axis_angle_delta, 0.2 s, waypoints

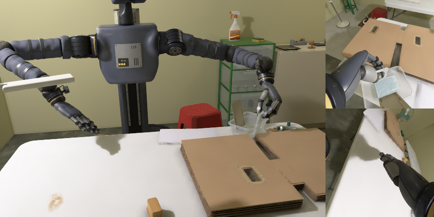R 441 -229 57, 23 -8 -97, 34 94 0, 30, tips 55 104 75, 27 143 97, 4 154 102, -17 145 98, -40 123 85. L 455 530 94, 22 -54 -81, -76 -62 21, 4, tips 15 -36 124, 24 -55 125, 6 -55 125, -10 -43 56, -22 -41 51. Camera 1480 40 550, -93 8 -36, 10 99 -3

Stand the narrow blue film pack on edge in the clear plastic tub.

right gripper: 3.0; index: 0.1 0.0 0.0; middle: 0.0 0.0 0.0; ring: 0.0 0.0 0.0; little: 0.0 0.0 0.0
left position: -0.1 0.0 -0.1; rotation: 0.48 -0.64 0.60 0.1; gripper: 0.0; thumb: 0.0 -0.4 -0.1; index: 0.0 0.2 -0.1; middle: 0.0 0.2 -0.2; ring: 0.0 0.0 0.0; little: 0.0 0.0 0.0
